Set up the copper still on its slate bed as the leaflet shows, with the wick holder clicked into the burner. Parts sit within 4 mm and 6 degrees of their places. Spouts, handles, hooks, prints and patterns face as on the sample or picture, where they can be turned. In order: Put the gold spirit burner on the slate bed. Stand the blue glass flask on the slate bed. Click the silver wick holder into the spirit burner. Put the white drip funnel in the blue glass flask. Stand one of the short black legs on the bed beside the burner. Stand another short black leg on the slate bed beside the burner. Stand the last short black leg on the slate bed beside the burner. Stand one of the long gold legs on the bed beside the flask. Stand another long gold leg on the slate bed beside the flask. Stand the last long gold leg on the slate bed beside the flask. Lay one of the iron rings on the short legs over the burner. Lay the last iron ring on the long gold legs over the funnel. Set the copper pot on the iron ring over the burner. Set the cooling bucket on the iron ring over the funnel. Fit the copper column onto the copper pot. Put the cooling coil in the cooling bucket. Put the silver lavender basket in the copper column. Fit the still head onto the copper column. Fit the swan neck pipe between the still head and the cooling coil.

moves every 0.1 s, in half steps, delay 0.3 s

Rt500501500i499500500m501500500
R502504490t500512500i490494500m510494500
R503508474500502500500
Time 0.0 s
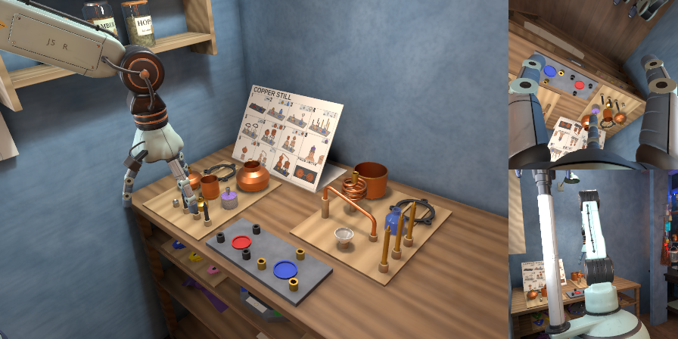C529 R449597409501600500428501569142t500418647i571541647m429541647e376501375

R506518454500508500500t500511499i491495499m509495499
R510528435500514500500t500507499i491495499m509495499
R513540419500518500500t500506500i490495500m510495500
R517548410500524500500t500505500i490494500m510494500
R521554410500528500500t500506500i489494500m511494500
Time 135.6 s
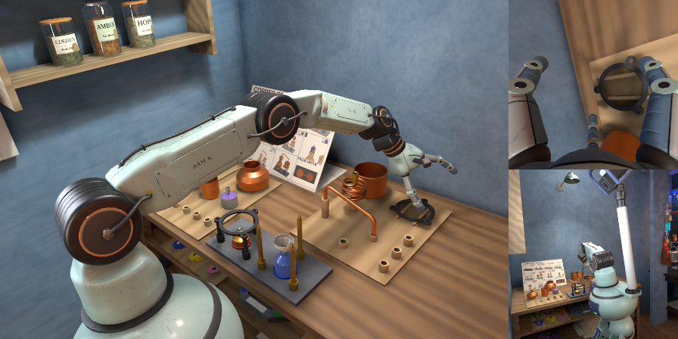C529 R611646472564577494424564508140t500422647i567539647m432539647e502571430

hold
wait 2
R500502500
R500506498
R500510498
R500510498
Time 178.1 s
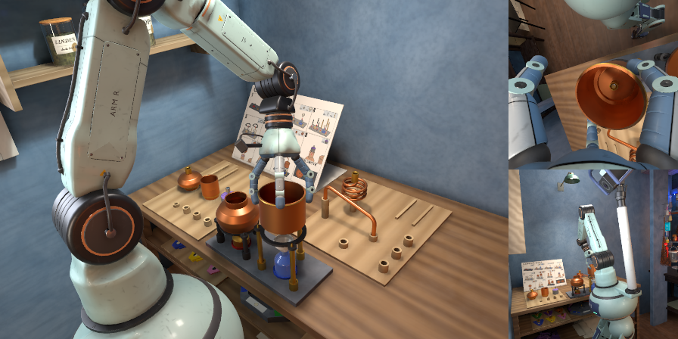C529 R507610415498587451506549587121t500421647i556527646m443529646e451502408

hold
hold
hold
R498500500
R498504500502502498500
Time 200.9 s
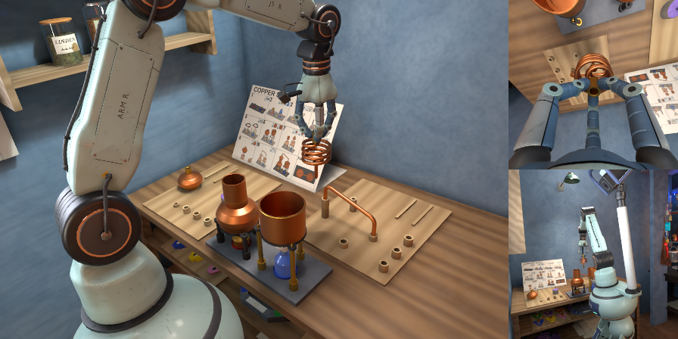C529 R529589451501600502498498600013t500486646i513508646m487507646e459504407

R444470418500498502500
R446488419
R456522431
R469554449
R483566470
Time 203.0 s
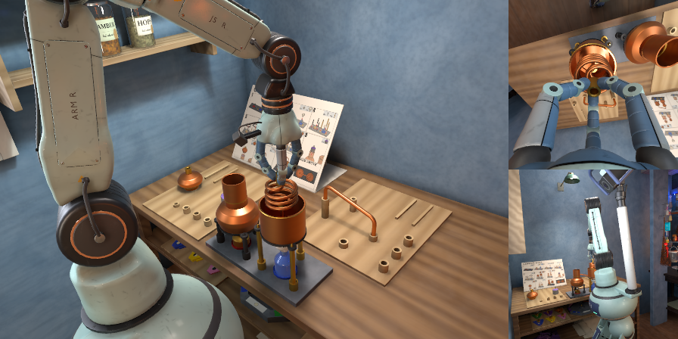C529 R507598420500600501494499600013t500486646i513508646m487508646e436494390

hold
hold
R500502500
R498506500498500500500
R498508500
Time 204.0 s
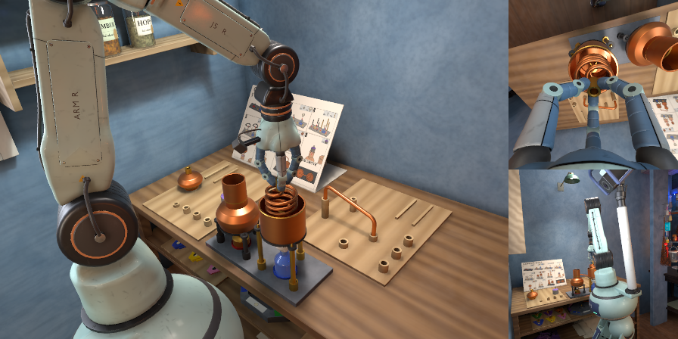C529 R507602420501600501494499600013t500486646i513508646m487508646e437494391

R500508500
R500508500
R500510500
R500510500
R500510500
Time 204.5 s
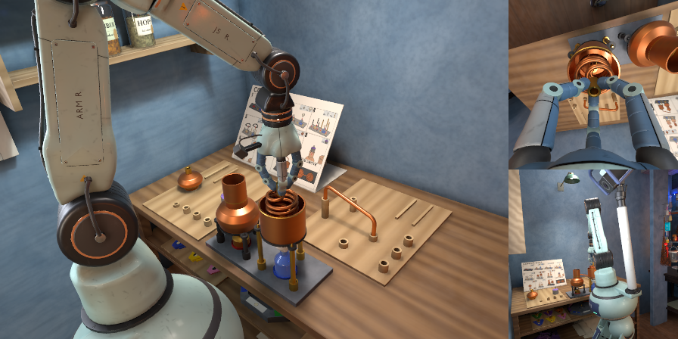C529 R507604420501600501495499600013t500486646i513508646m487508646e438495392

R500510500
R500508500
R498508500
R498510500
R500510500
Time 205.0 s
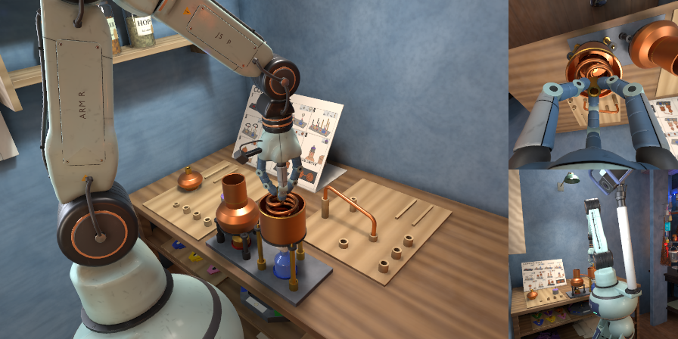C529 R507607419501600501495499600013t500486646i513508646m488508646e440495393

R500510500
R500510500t500513493i481490488m517491490
R500506500
hold
hold
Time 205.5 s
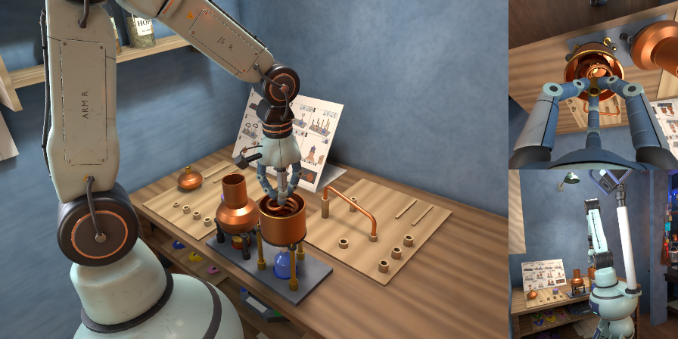C529 R507610419501600501495499600013t500486646i513507646m488508646e441495393

R500500500t500510495i486492492m513493493
Rt500503499i495497498m505498498
Rt500499500i501500500m499501500
Rt500497500i503502500m497502500
Rt500495500i504502500m496502500
Rt500494500i505503500m495503500
Ri503502500m496502500
Ri502501500m498501500
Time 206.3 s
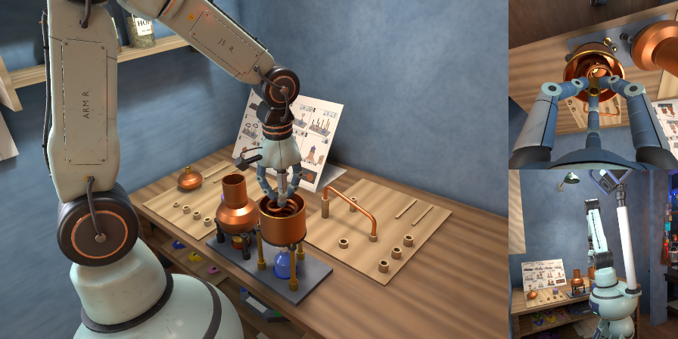C529 R507611419501600501494499600018t500484646i515509646m485509646e442496394

hold
hold
R500486500
R500472500
R500468500
R500472500
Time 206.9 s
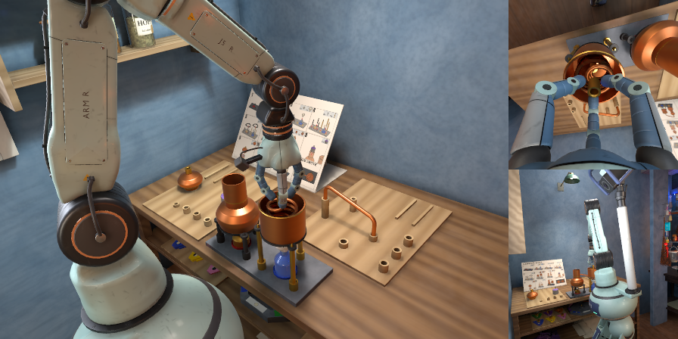C529 R507611419501600501494499600028t500478646i519511646m481511646e442496394

R500482500
hold
hold
hold
R494494511
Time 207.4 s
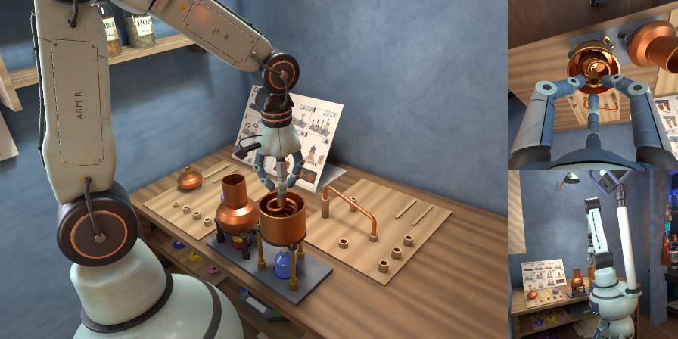C529 R507604419501600501494499600028t500478646i519511646m481511646e438495392

R487488528500498500500
R477488549500494500500
R467492565500492500500
R461492580500490500500
R454494591500488502500
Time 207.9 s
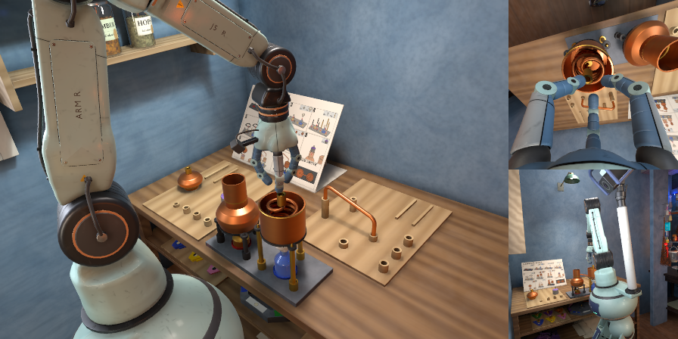C529 R505602424501600501493499600028t500478646i519511646m481511646e437495392

R452500595500486502500
R454506593500486500500
R454514591502486500500
R454526591502484502500
R457538588502482502500
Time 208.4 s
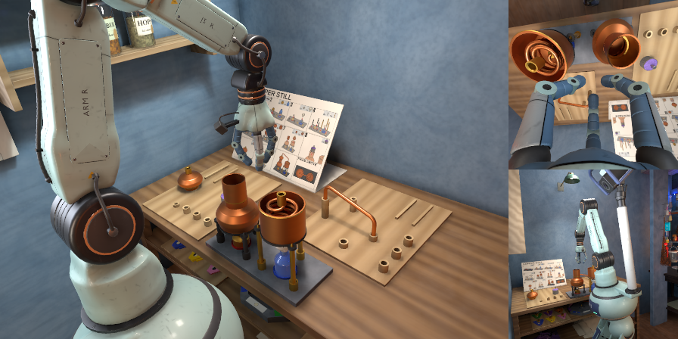C529 R493601446501600500483500599028t500478646i519511646m481511646e435496397

R460546584502482502500
R458544586502482500500
R455538587502482500500
R455532589502484500500
R455532587500484502500
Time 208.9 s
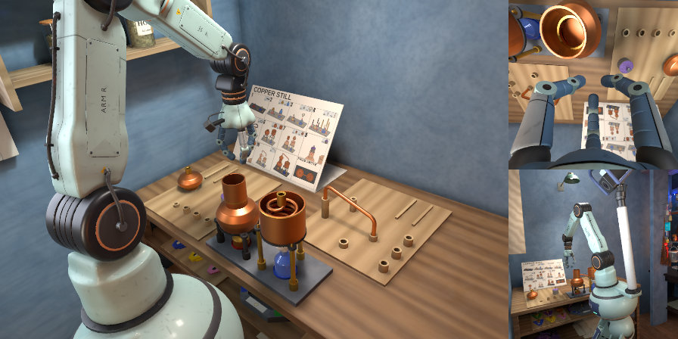C529 R481610470500600500468500595028t500478646i519511646m481511646e438500410

R459550578500484502500
R468572561502486500500
R478586541502488500500
R487588524502490500500
R495578513502494500500
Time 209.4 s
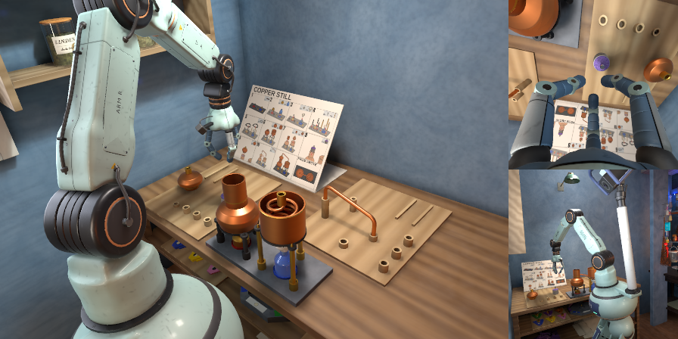C529 R470621492500600499454501589028t500478646i519511646m481511646e439509426

R499564506502496500500
R500546500
R498528498
R498514500
R500504500
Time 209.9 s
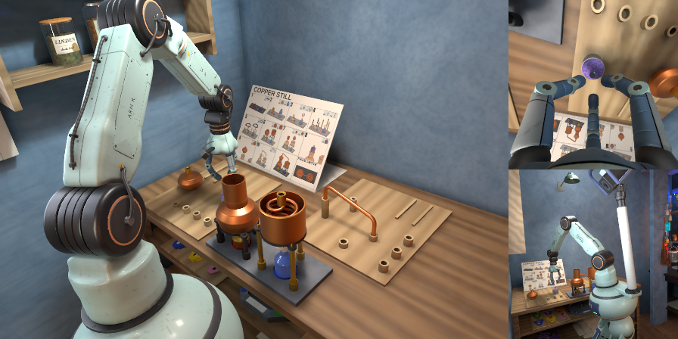C529 R467642498500600499448500585028t500478646i519511646m481511646e441520439

hold
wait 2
R500502500
R500506500
R502510500
R502512500
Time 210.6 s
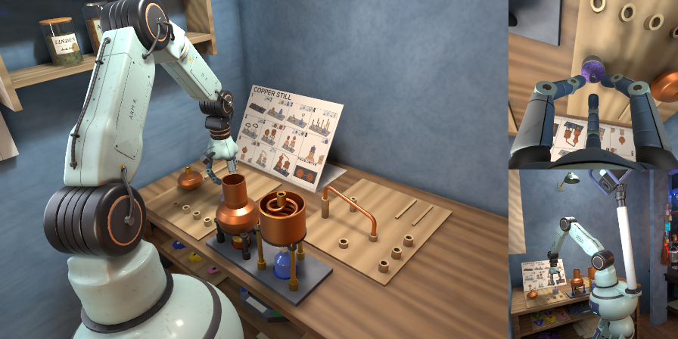C529 R467644498500600500448500585028t500478646i519511646m481511646e441522440

R500512500502498500500
R500510500
R500510500
R500512500
R500512500
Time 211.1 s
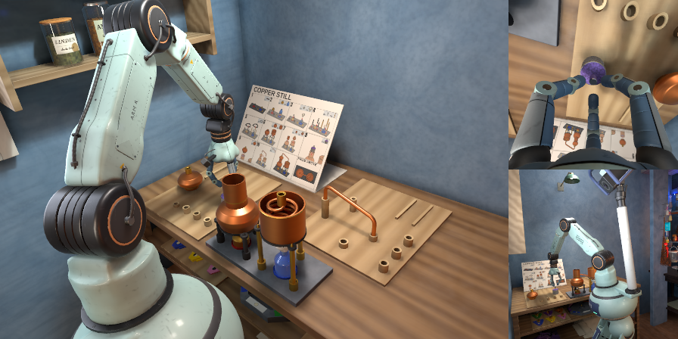C529 R467647498500600500447500585028t500478646i519511646m481511646e442523441

R500512500
R500510500
R500510500
R500508500
hold
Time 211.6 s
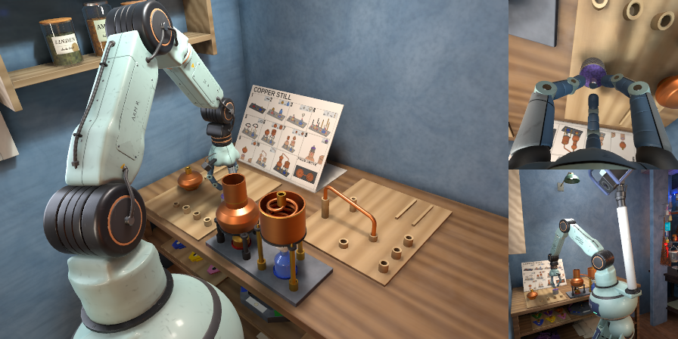C529 R467650498500600501447499585028t500478646i519511646m481511646e442525443

hold
R500500500
hold
Rt500505500i496498500m503498500
hold
Rt500505500i496498500
Rt500505500i496497500m503498500
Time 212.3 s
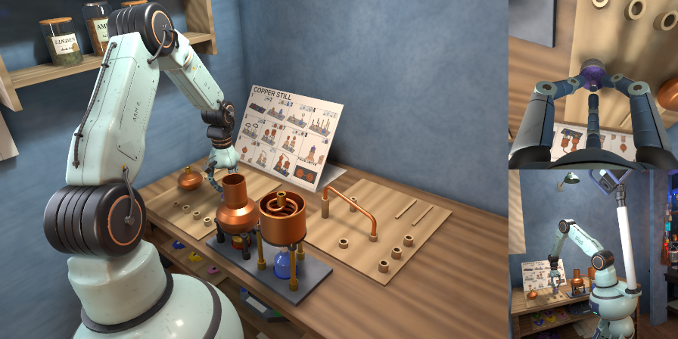C529 R467652498500600501447499585028t500478646i519511646m481511646e443525444

Rt500505500i496497500m503498500
Rt500505500i496497500
Rt500505500i496497500m503498501
Rt500499500i499500500m503498501
Ri500500499m504498500
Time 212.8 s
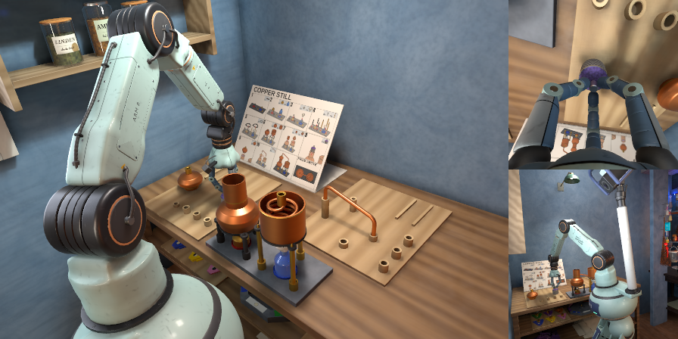C529 R467652498500600501447499585014t500486647i513508647m486509646e443525444

Rt500502499i497499499m501499499
Rt500507497i492495496m506497496
Rt500511496i487493494m510495494
Rt500509496m510494494
hold
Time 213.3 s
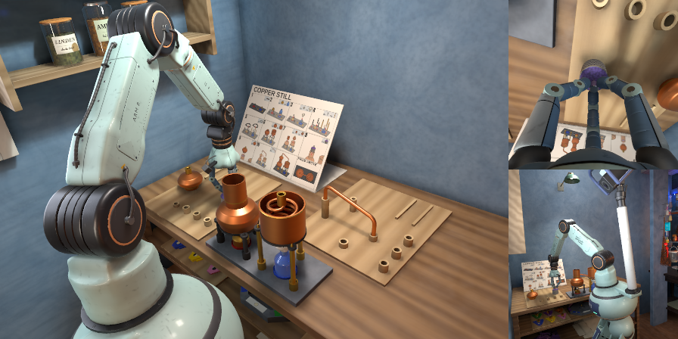C529 R467652498500600501447499585011t500487647i513507647m488507647e443525444

hold
R500484500m510495495
R500462500
R500438500
R498420498
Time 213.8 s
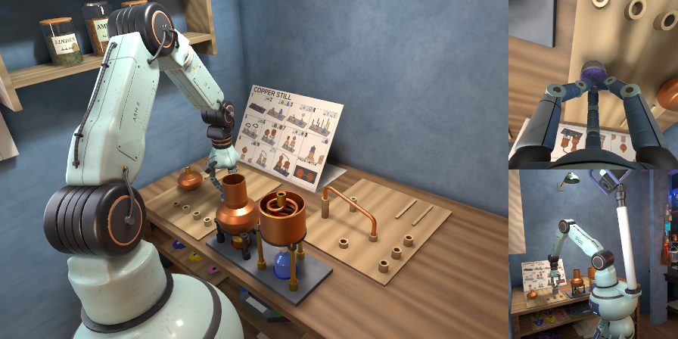C529 R467651498500600501447499585009t500489646i511507647m488506646e443525444

R499406496t500509496i488492493m511494494
R499398494498502500500t500510495i486492492m513493493
R499394484t500511495i485491491m514493492
R499398471498500500500
R501408453
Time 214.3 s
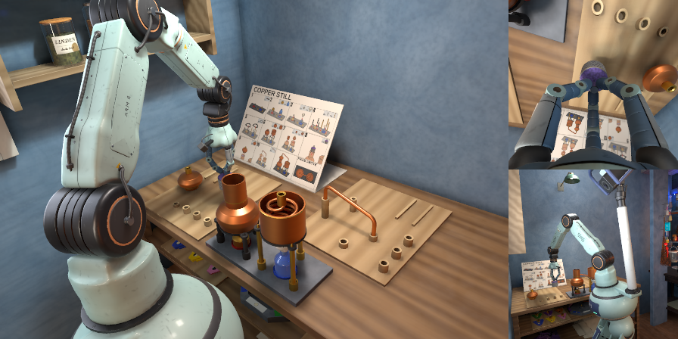C529 R467631497500600501447499585009t500489646i511507647m488507646e440517435

R502414437
R506424424498500502500
R509434418496500501500
R519446412
R526460407
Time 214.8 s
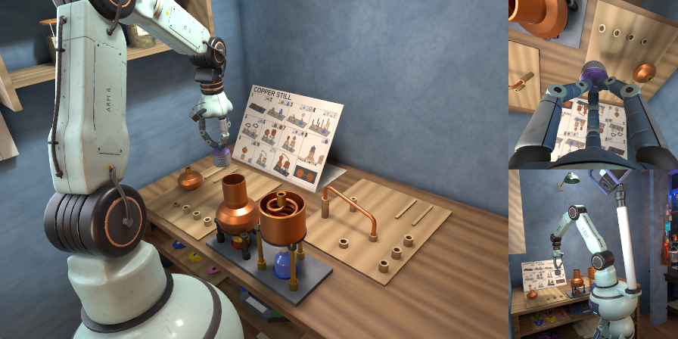C529 R467606485500600501448500585008t500490646i511507647m489507646e434504418

R530472404498502500500
R531482408
R529494422
R524502437
R518508459
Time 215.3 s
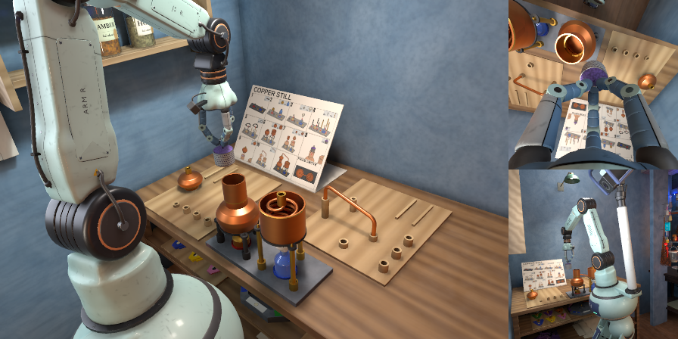C529 R473594460500600499448501586008t500490646i511507647m489507646e429496398

R509512475
R504510491t500509495i486492492m511495494
R502504498498500500500t500507496i488493493m509496495
hold
R500500500
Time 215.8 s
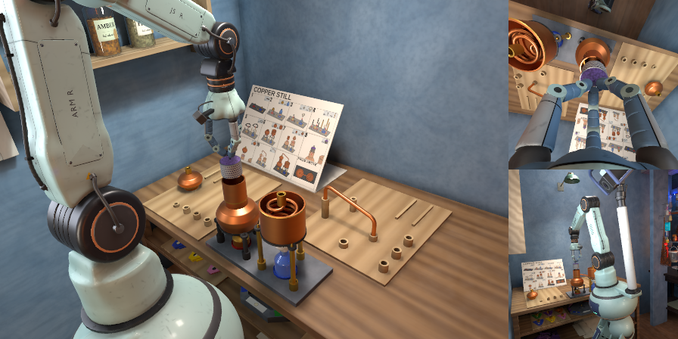C529 R478595448500600499448501586008t500490646i511507647m489507646e426494391

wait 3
R500502500
R500506498502500502500
R502510498
R502510498502500502500
R500510500502500502500
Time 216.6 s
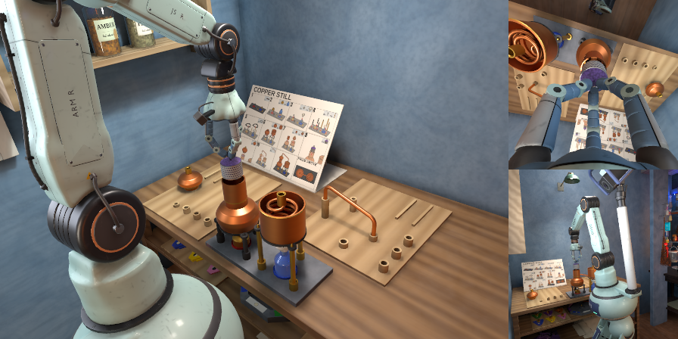C529 R478595448500600498448502586009t500490646i511507647m488507646e426494391

R500510500
R500510500
R500510500
R500510500
R500510500
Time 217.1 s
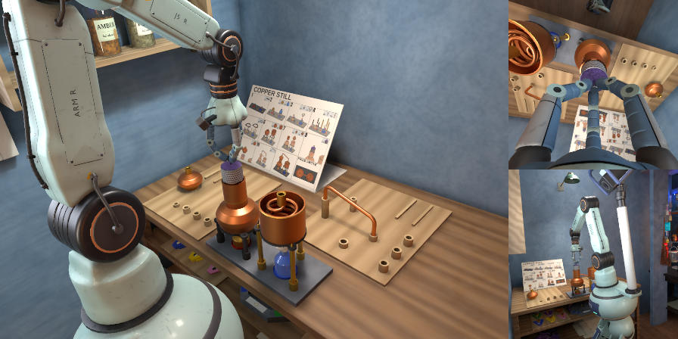C529 R478598448498600499448500586009t500490646i511507647m488507646e427494392

R500510500
R500510500
R500510500
R500510500
R500510500
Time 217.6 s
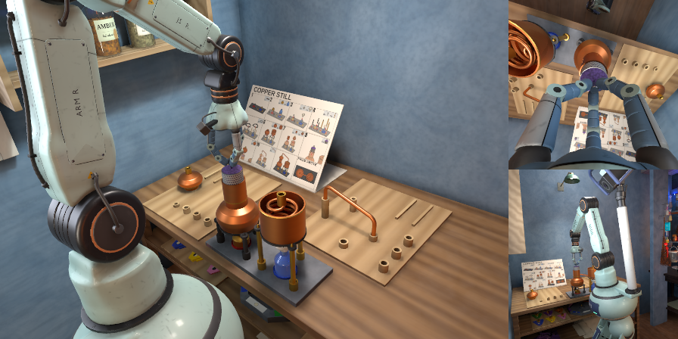C529 R478601448498600499448500586009t500490646i511507647m488507646e428495394

R500510500
R500510500
R500510500
R500512500
R500512500
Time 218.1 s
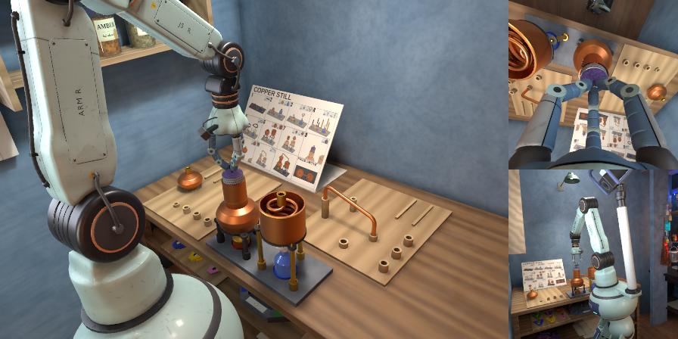C529 R478604448498600499448500586009t500490646i511507647m488507646e429495395

R500510500
R500510500
R500510500
R500510500t499507497i487494493m510497496
R500510500
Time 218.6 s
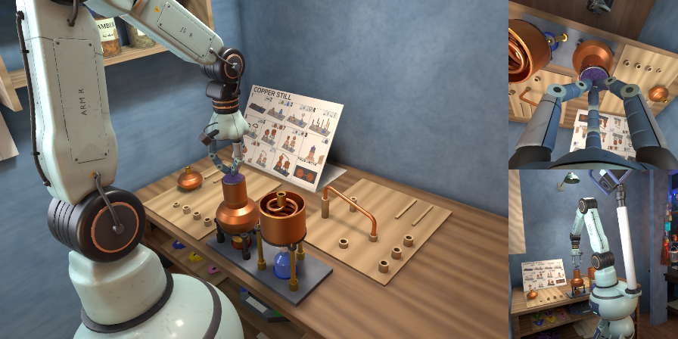C529 R478607448498600499448500586009t500490646i511507647m488507646e430495396

R500510500
R500510500
R500510498
R500508498
hold
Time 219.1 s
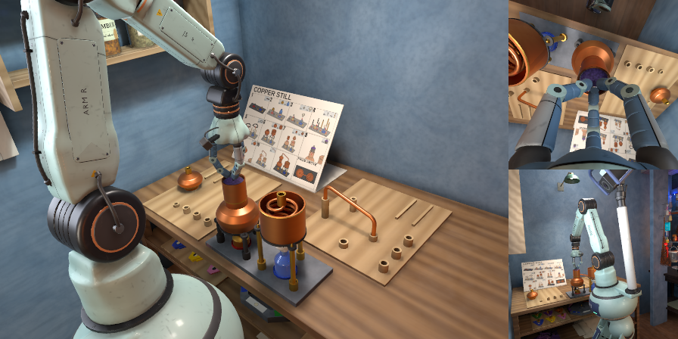C529 R478610448498600499448500586009t500490646i511508647m488508647e432496398

hold
Rt499505498i491495495m508497497
Rt500502499i497498498m503499499
Rt500499500i501501500m499501500
Rt500497500i503502500m497502500
Rt500495500i504502500m496503500
Rt500492500i505502500m494503500
Rt500494500i503501500m498501500
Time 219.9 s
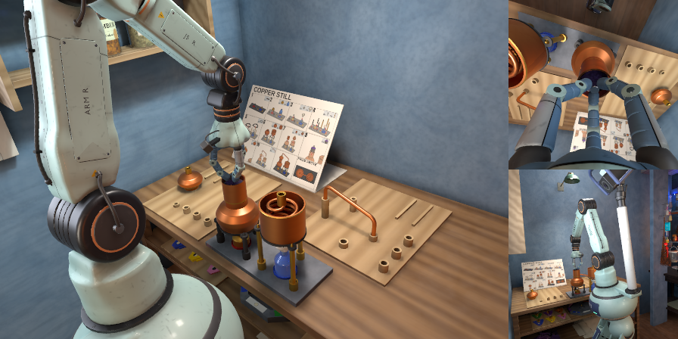C529 R478611448498600499448500586012t500489647i512509647m487508647e432496398

Ri502500500
Rm501499500
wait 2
R500490500
R500478500
R500474500
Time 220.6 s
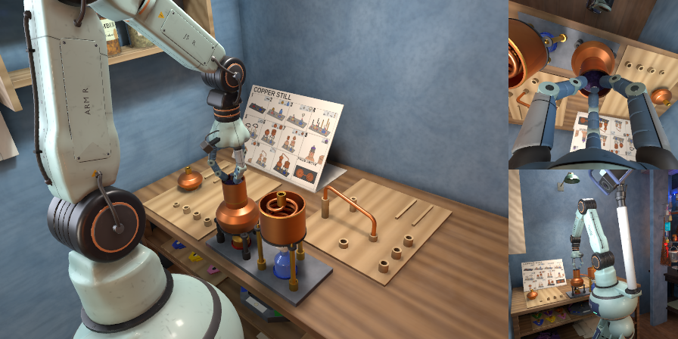C529 R478611448498600499448500586023t500481647i517510647m483510647e432496398

R500478500
R500486500
hold
hold
hold
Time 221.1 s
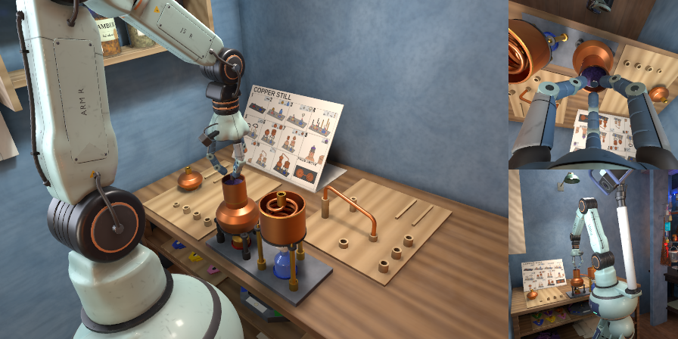C529 R478607448498600499448500586022t500481647i517510647m484510647e430495396

R496490511t500493500i506503500m494503500
R491482527500498500500
R481492549500494500500
R473508570500492500500
R465522587500488500500
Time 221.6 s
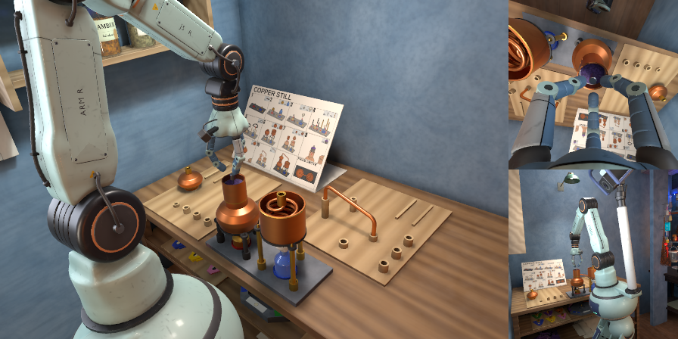C529 R478604449498600499448500586028t500478647i519511647m481511647e430495396

R460530594502484500500
R458534594502484500500
R456538592502482500500
R455542587502480500500
R451546587502480500500
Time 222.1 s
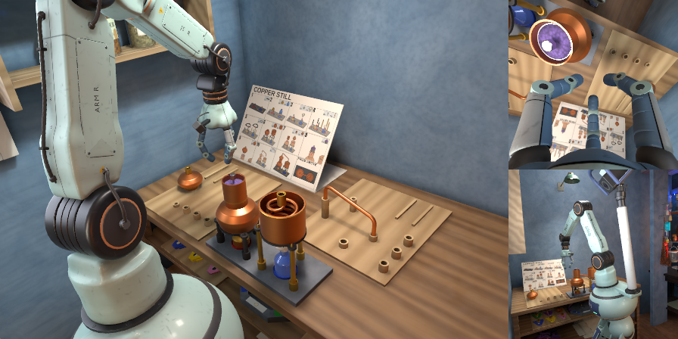C529 R469609470499600499439500579036t500474647i523513647m478513647e432498406

R450548584502480498500
R448550582502480498500
R444552579502480500500
R444550579502480500500
R444548581502480500500
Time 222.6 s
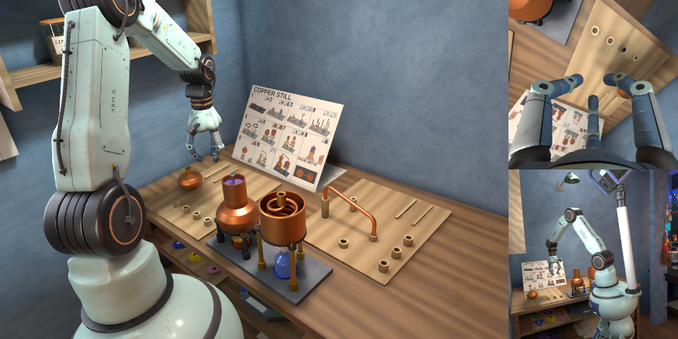C529 R456620494500600499426501567036t500474647i523513647m478513647e433508425

R444546581502482500500
R445544577504484501500
R446542573504486501500
R456536563502490500500
R466528551
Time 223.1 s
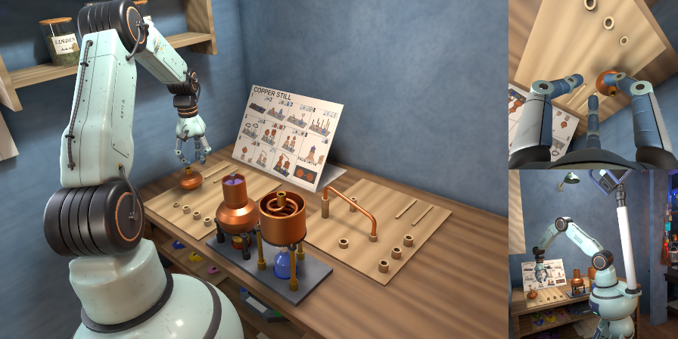C529 R441633516500600499415501553036t500474647i523513647m478513647e429523442

R475522534502498500500
R486516520
R492508509
hold
R500500500
